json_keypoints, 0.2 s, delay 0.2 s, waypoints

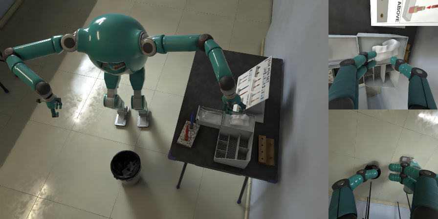R 425 -303 765, 0 0 -100, -99 -13 0, 21, tips 0 -20 129, 12 19 130, -12 18 130. L 452 716 911, 7 34 -94, 17 92 34, 29, tips 0 24 145, 12 -22 146, -12 -23 147. Base. Camera 1233 430 2178, -52 -6 -85, -8 100 -2
{"right": {"points": [425.1, -302.4, 885.4, 445.5, -300.2, 765.4, 404.5, -305.5, 765.4], "thumb": [0.0, -20.1, 129.1], "index": [11.5, 18.5, 130.3], "middle": [-11.5, 18.4, 130.0]}, "left": {"points": [444.0, 675.4, 1023.9, 456.2, 738.7, 919.6, 447.5, 693.0, 902.7], "thumb": [0.0, 23.9, 145.2], "index": [11.5, -22.5, 146.4], "middle": [-11.5, -22.9, 146.6]}, "base": [0.0, 0.0, 0.000]}

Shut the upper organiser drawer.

{"right": {"points": [423.9, -302.2, 885.5, 444.6, -300.3, 765.6, 404.4, -305.6, 765.5], "thumb": [0.0, -20.0, 129.1], "index": [11.5, 18.6, 130.2]}, "left": {"points": [443.5, 673.0, 1024.3, 456.0, 738.7, 920.8, 446.3, 687.2, 901.9], "thumb": [0.0, 28.9, 145.2], "index": [11.5, -27.6, 146.4], "middle": [-11.5, -27.0, 146.6]}, "base": [0.2, -0.1, 0.000]}
